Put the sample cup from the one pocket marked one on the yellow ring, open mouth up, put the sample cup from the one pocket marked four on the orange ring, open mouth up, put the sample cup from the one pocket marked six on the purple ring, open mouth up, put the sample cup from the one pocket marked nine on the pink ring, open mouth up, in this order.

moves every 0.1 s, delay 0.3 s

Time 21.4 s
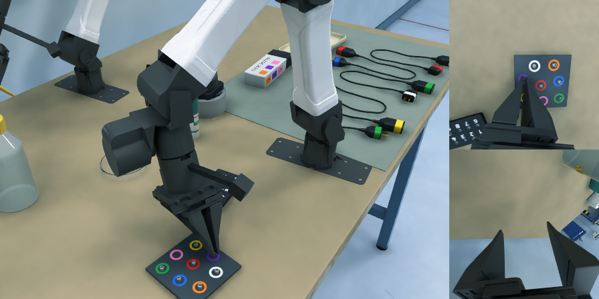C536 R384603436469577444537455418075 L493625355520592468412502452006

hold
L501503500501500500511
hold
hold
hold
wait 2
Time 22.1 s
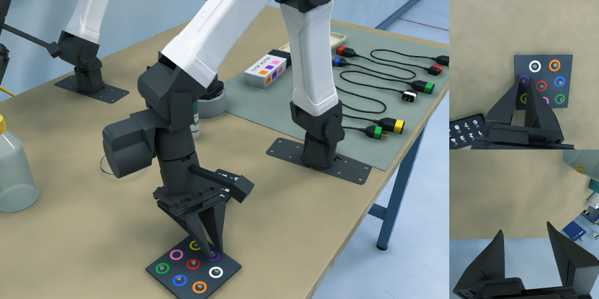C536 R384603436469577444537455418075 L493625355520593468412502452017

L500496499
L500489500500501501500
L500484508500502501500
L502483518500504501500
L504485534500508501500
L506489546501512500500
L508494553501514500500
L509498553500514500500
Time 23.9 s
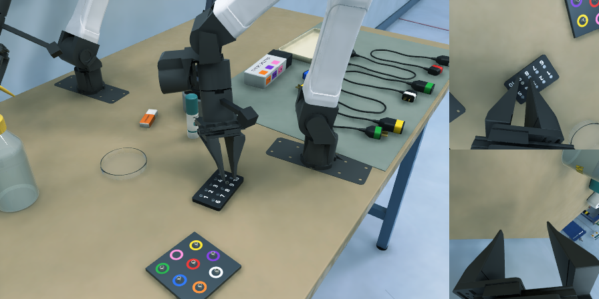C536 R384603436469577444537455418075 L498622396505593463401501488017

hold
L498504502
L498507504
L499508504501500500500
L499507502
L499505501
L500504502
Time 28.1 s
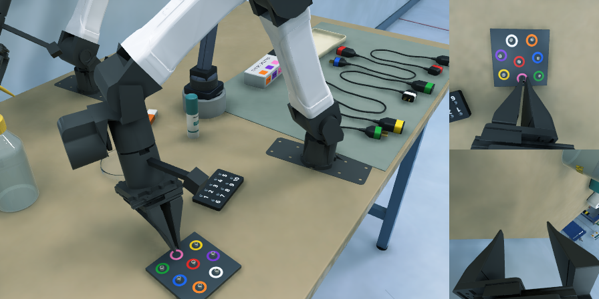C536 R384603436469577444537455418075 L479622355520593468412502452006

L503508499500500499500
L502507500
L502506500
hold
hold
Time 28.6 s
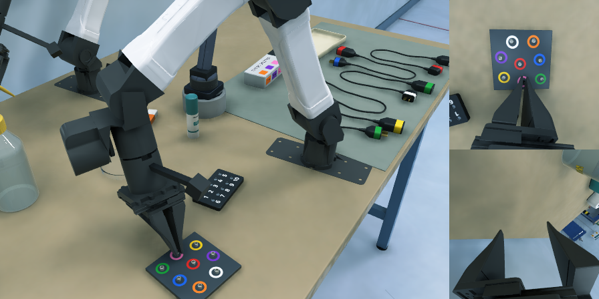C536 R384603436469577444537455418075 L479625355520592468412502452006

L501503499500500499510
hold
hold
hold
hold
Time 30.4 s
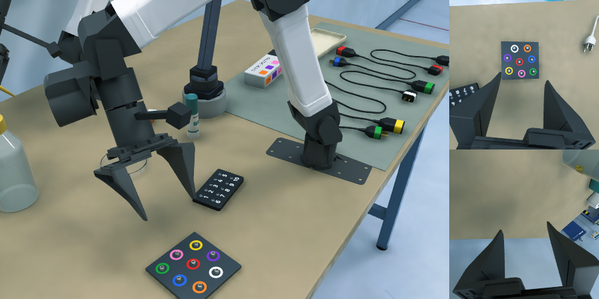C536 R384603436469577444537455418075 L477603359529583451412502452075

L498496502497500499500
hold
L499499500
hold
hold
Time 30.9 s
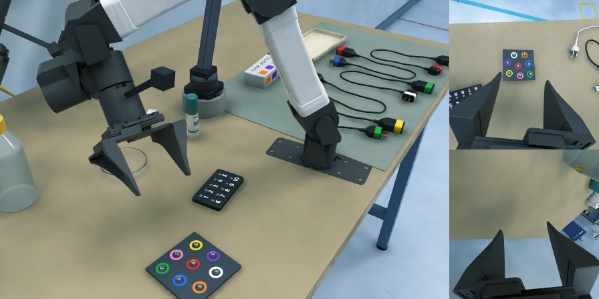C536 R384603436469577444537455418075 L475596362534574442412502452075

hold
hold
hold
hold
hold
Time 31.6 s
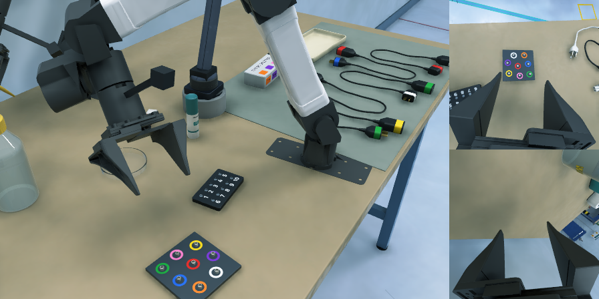C536 R384603436469577444537455418075 L475596362534574442412502452075

done
